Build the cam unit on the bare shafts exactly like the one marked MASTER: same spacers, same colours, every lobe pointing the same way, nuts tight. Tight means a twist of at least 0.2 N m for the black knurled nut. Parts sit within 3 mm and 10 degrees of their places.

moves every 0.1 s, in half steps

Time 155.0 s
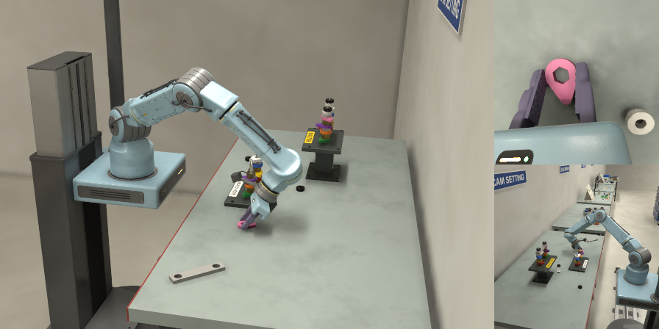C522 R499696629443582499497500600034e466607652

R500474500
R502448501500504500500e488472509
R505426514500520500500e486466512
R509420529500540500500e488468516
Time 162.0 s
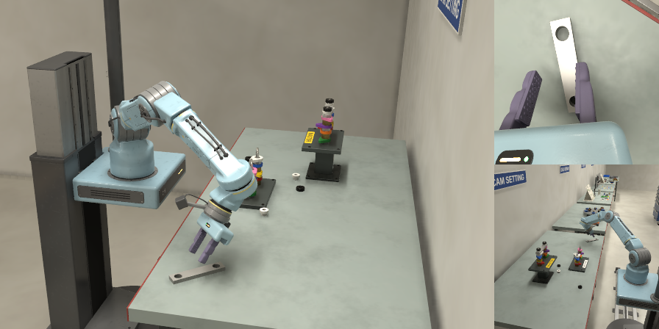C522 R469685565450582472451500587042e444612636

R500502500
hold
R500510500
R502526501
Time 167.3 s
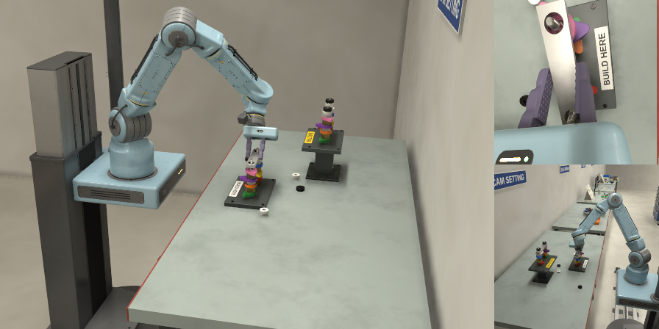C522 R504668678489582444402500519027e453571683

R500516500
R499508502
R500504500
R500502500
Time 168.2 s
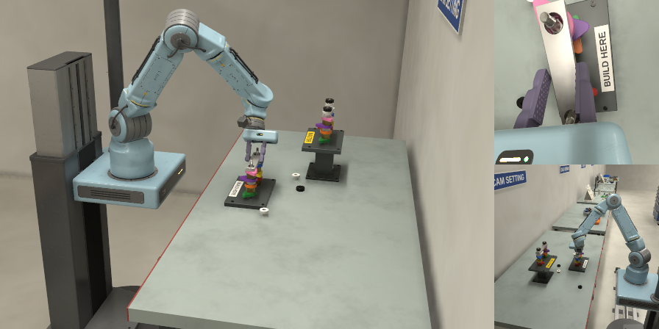C522 R504669678489582444402500519036e454572683

hold
hold
R497488500
R494470501
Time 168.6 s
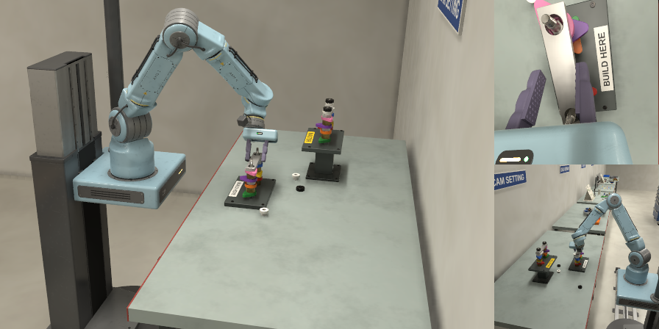C522 R504668678489582444402500519037e454571683

R496450505e469476515
R504434511e466474522
R519444531500500500503e488484526
R538476560
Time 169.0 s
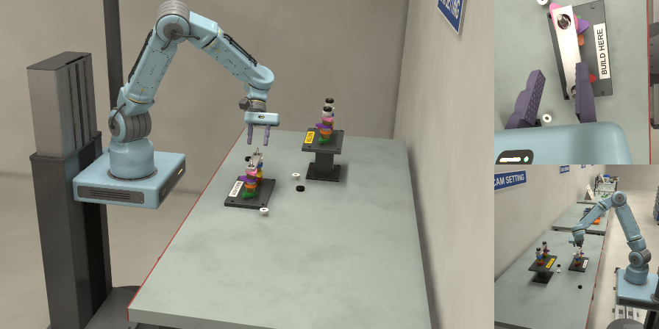C522 R506656683490582444402500519040e448567688

R553506576500492500500
R557526581500480500500
R554538575499464502500
R555546568500448500500e553530509
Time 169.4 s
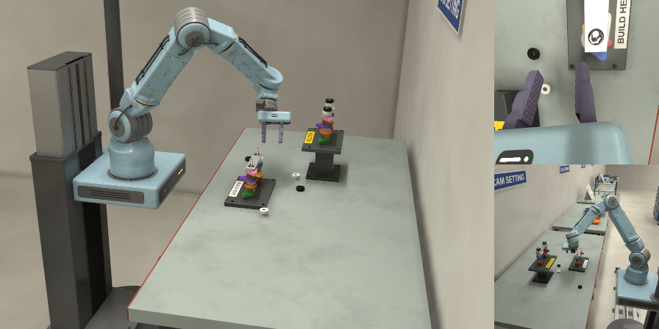C522 R519662700500582443400499499040e461572693

R554552562500436500500e544530500
R551554552500434500500e538530498
R550558547500436500500e538534496
R548562536501440498500
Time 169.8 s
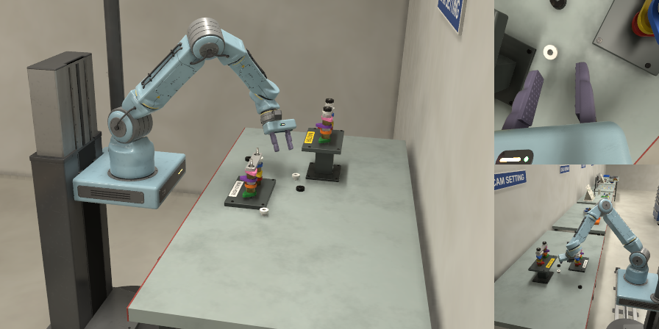C522 R530674712526582449412499453040e471579693

R537556520501452498500
R527546507501464498500
R516530499501480498500
R505514496500492500500
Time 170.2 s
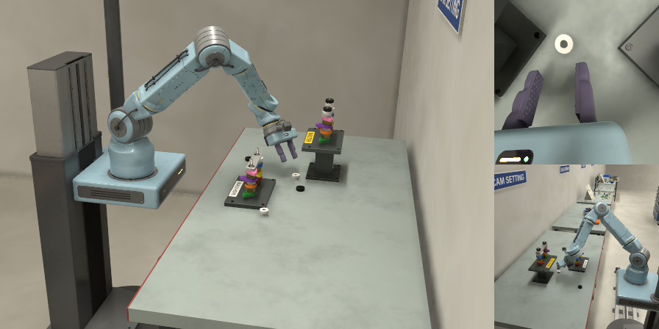C522 R535683713537582457424500434040e476585691

R501504498
hold
hold
R508516489
R518532479
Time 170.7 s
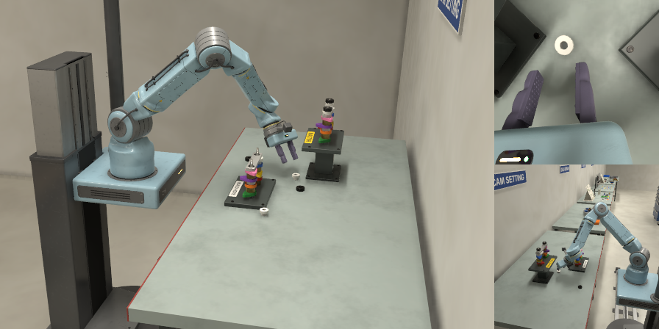C522 R536684712538582457425500434040e477586690

R523540475
R521536478e521534481
R516528485
R513518489
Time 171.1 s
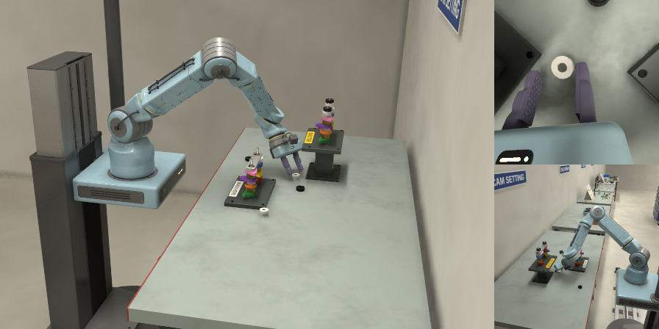C522 R540692707537582457425500434040e481593687

R508510496
R506504499500500500477
hold
R502500501
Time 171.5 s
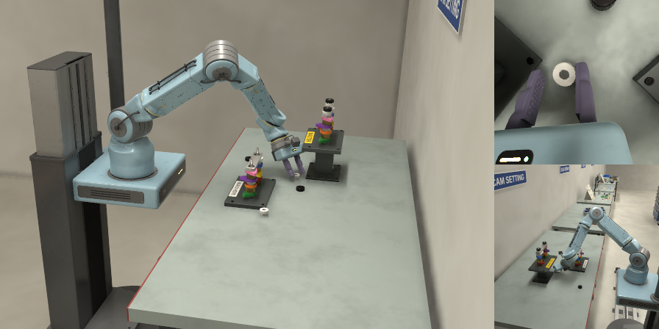C522 R541694707537582457425500434033e482594687

R502500501
hold
hold
hold
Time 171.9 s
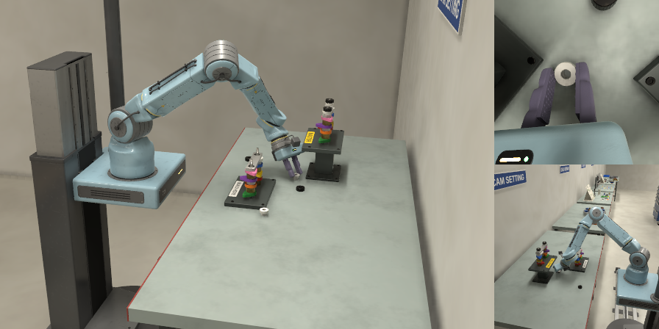C522 R542694707537582457425500434024e482594687

R500500500500500500490
hold
hold
R489478512
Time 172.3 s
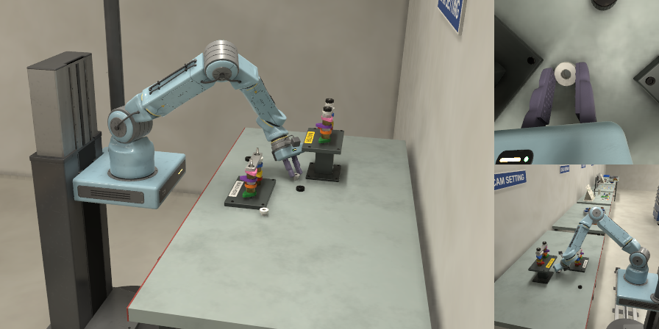C522 R541693707537582457425500434024e482594687

R477452525
R461428529500502500500
R453418520500504500500e442436512
R445414497500506500500e426432500
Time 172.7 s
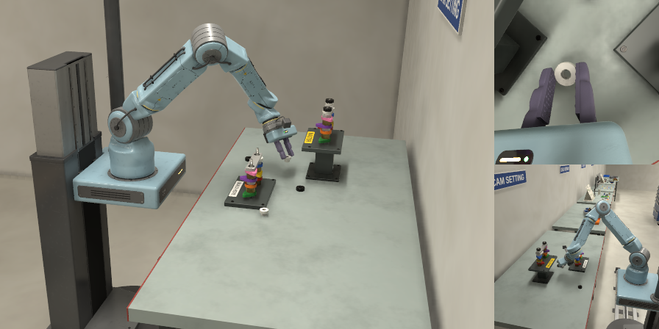C522 R533677712537582457424500435024e473583690

R440414471502508501500e410430494
R438420452502510501500e402432492
R438424442500510500500e395436497
R440434436500508500500e394444502
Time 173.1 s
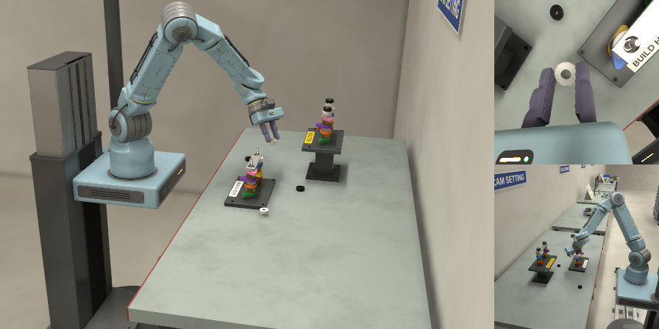C522 R520660702535582455420501440024e452568689

R441444432499508502500e397452509
R449468435499506502500
R460492446500506500500
R477512468
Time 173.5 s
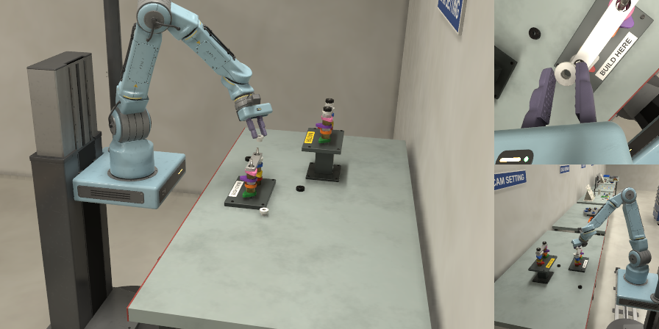C522 R509654689532582453417501444024e434560691

R489520487
R498514496
R498506499
hold
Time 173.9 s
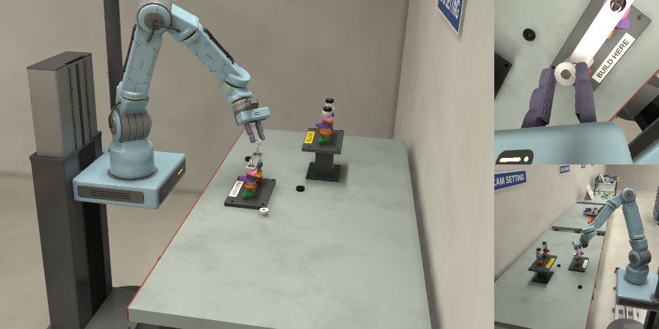C522 R508657688532582453417501444024e435561690

hold
R500506500
R500510500499502502500
R502512501
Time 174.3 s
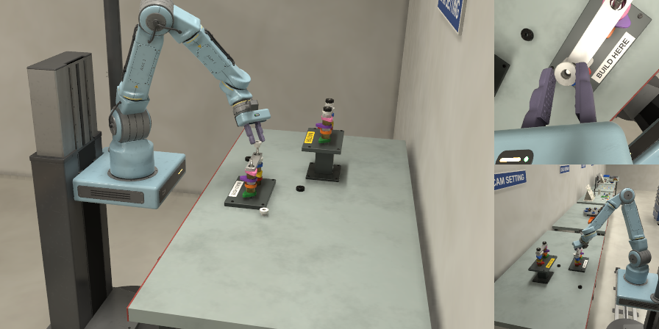C522 R508658688531582453417500445024e436561689

R502510501
R498510499
R498510499
R500512500
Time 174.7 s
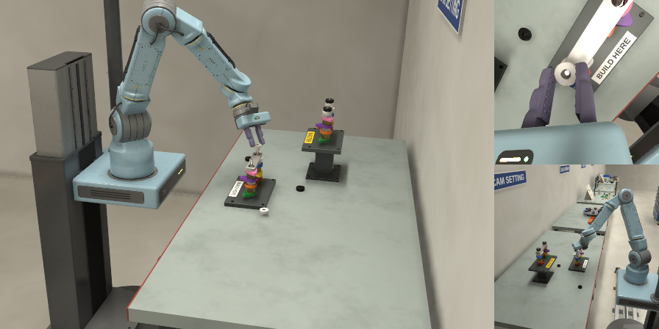C522 R508661688531582453417500445024e438562688

R502514501
R500514500
R500512500
R500508500
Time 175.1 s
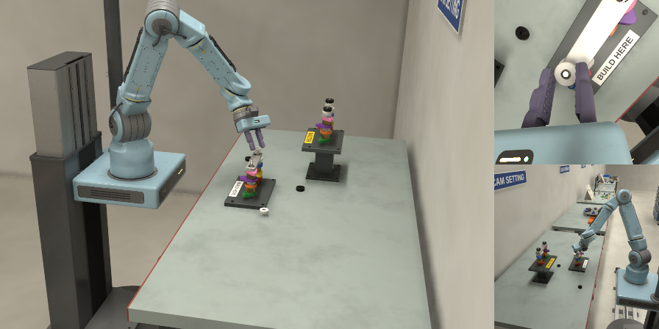C522 R508664688531582453416500445024e441564687

R500508500
R500510500
R500510500
R500508500
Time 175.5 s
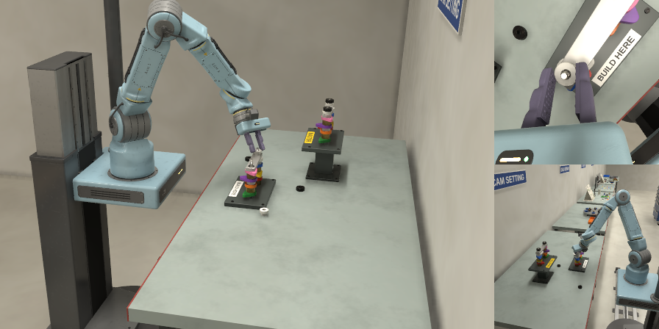C522 R508666688531582453416500445024e442565686

R500508500
R500506500e506506489
R500504500
hold
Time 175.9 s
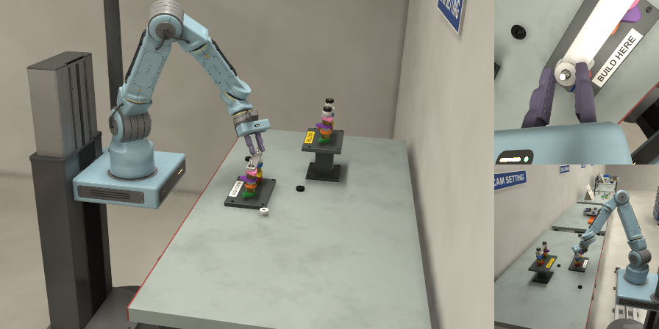C522 R508667688531582453417500445024e443566684

hold
hold
R500500500500500500511
hold
hold
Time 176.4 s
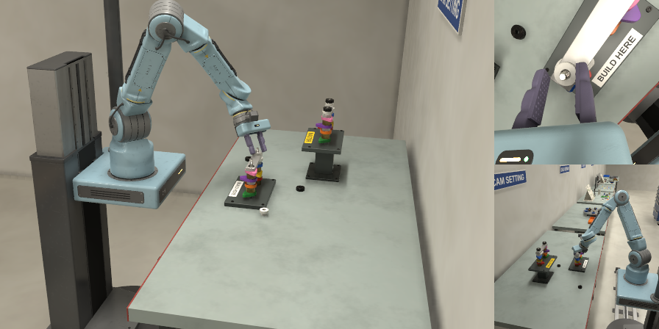C522 R508667688531582453417500445036e443566684

hold
R498490499
R495472496
R494454491504502501500
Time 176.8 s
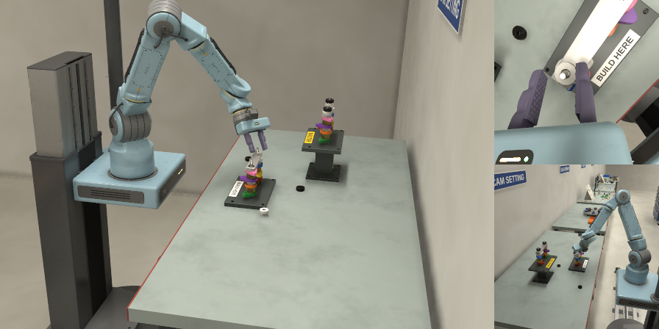C522 R508664688531582453417500445035e441564686

R498442479509508504500
R503448455514514508505
R506470428519518511500e475510459
R507496406523522512500e492528430
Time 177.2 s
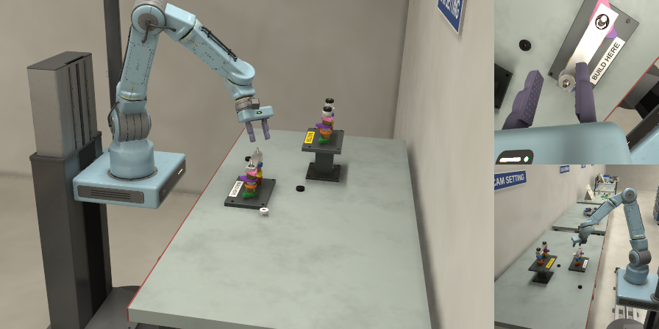C522 R508654678523588459412501453040e432562685

R506516400526524512500e503540418
R507530406526526512500e511548414
R505544409527526510500
R504558416528526509500
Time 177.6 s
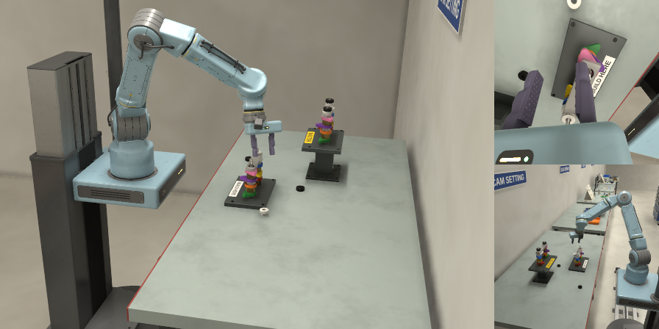C522 R510660657508596475404500471040e433572666

R506568425530526507500
R507574440526524505500
R504574458522520504500
R501566476518514503500e511558451
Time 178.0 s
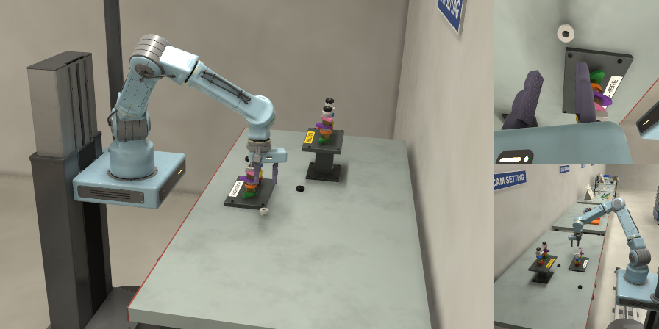C522 R510675644501600494401500488040e438586651

R501554488512510501500e506548462
R501536496507508500500e504528478
hold
hold
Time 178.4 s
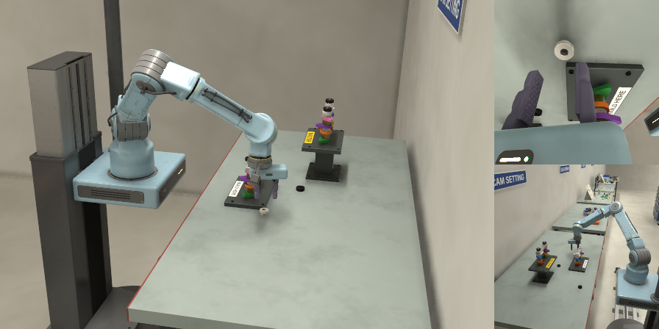C522 R511684643500600500400500494040e439593645

R499500502
hold
R500510500
R502526501
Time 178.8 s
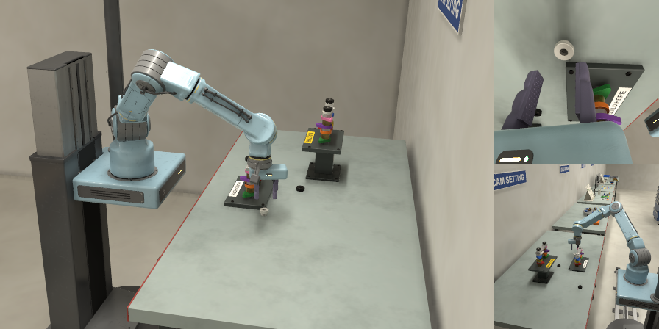C522 R511684643500600500400500494040e439594645

R502538501501498498500
R500540500
R500534500
R503524500
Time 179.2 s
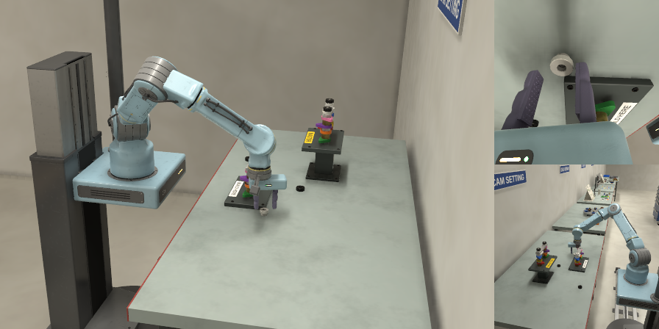C522 R511693643500600501400500493040e441598643

R504514501
R503508500
R503504500500500500477
R503502500
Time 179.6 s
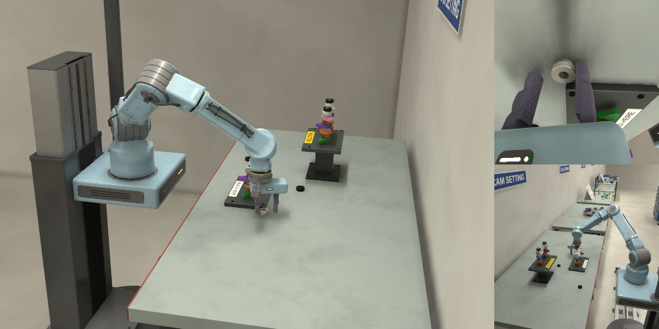C522 R511695643501600501400501493040e442599642

R502500501
hold
hold
hold
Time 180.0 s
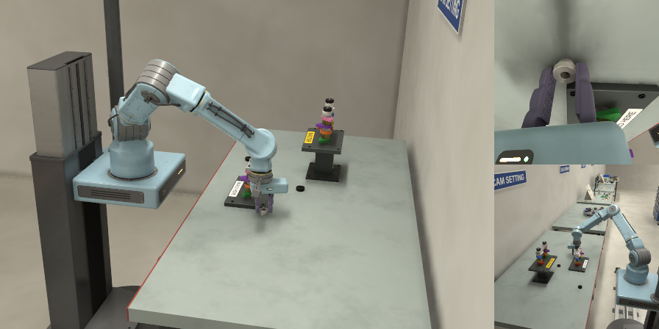C522 R512695643501600501400501493024e442599643

hold
R500500500500500500490
hold
hold
R500476500
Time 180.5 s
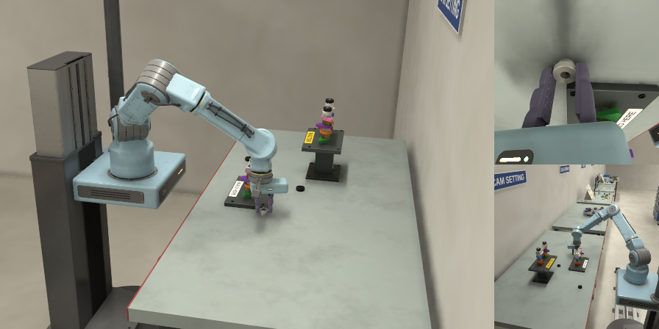C522 R512695643501600501400501493024e442599643

R499450502
R497426508e477460521
R494416518e474454525
R487414528e473448533
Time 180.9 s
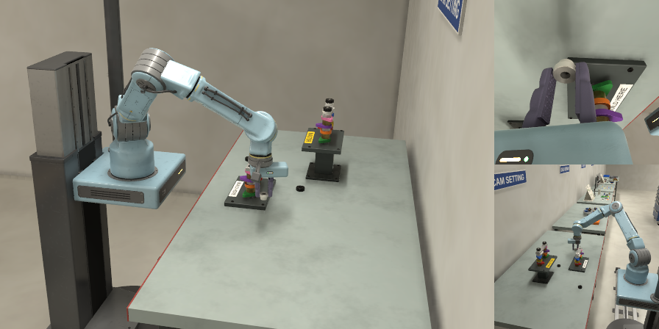C522 R511680645501600501400501493024e438591647

R484414538e472444539
R481418546e471446543
R479422552e470446545
R475430558e468450546
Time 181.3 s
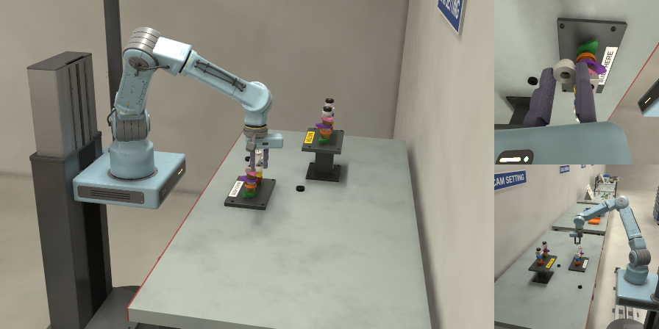C522 R507662654501600501400501493024e431579656

R474442563499500502500e471454546
R479472549
R486498532
R493516517
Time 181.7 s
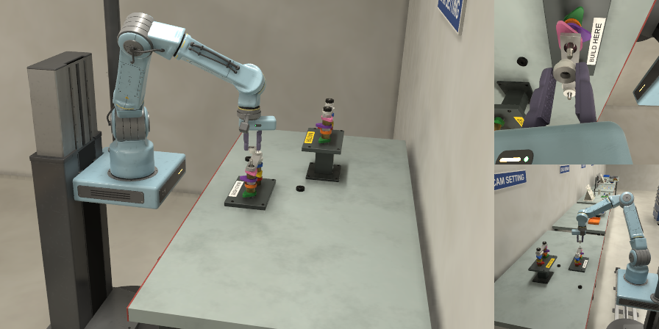C522 R503655665500600500400500493024e427572663

R497522508
R500516503
hold
hold
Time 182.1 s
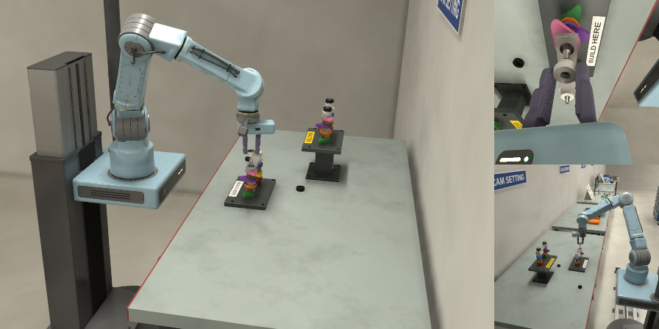C522 R502658666500600500400500494024e428573662

hold
R501506498
R501512498
R501514498
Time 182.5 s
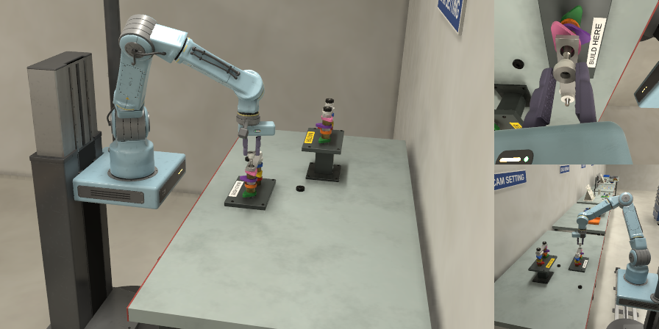C522 R502660666500600500400500493024e428573662

R500510500
R500510500
R500510500
R500512500
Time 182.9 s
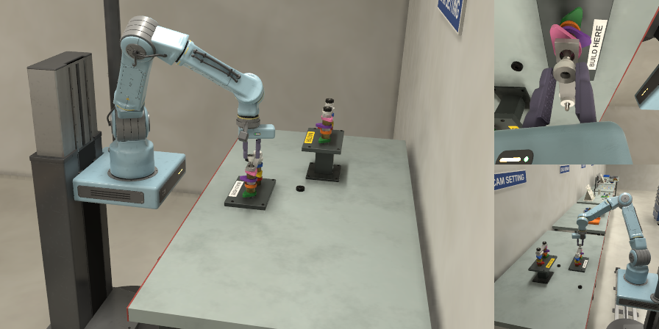C522 R502662666500600500400500493024e429574661

R500514500
R501514498
R501512498
R500510500
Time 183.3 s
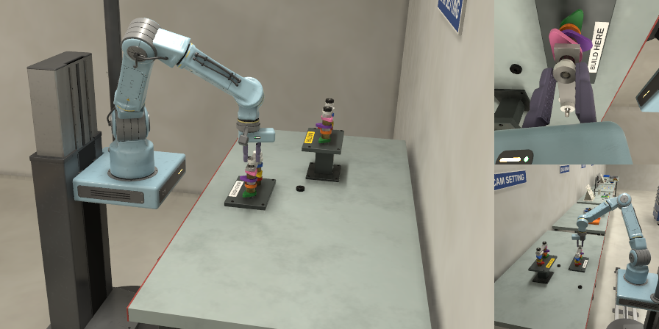C522 R503665666500600500400500493024e430575660

R498510499
R498508499
R500508500
R500510500
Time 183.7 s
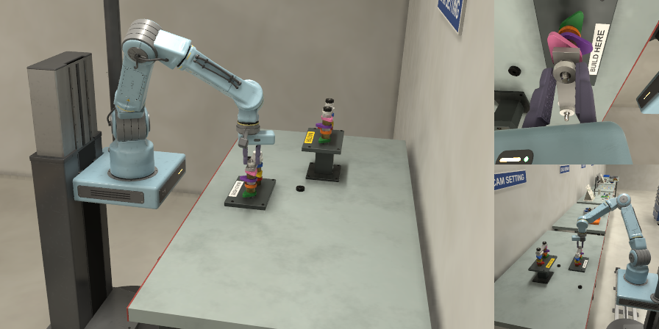C522 R503667666500600500400500493024e431576659

R500510500
R498506499
R498504499
hold
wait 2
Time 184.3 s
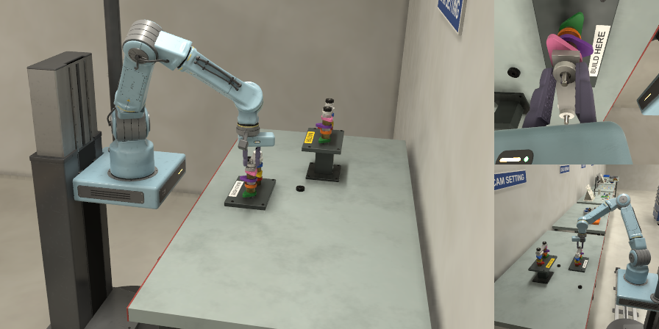C522 R503668666501600500400501493024e431576659

R498502499502500501511
hold
hold
hold
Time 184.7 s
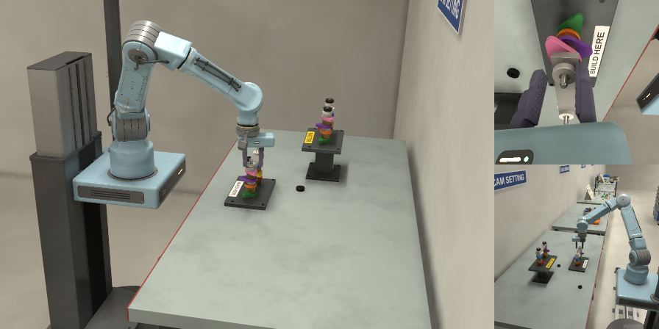C522 R502668666500600501400500493035e431577659

R500490500
R497472500
R496446502
R500422503500498500500e474474525
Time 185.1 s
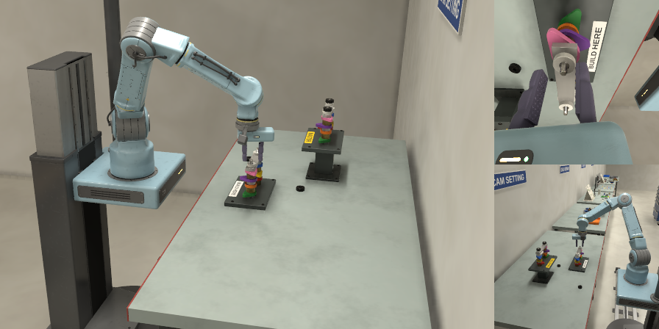C522 R502662666500600501400500493035e429574661

R514416508500496500506e487478525
R533428517500496500500
R553460529500496500500
R566502536500496500500
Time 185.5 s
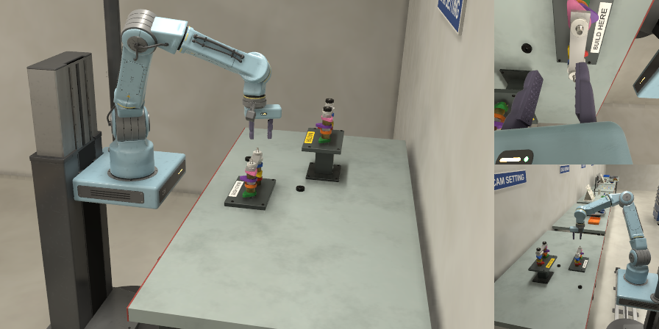C522 R508647669501600501400501490041e430571666

R572536538500496500500
R572556538500494500500
R567568537500494500500
R562574533500494500500e578554488
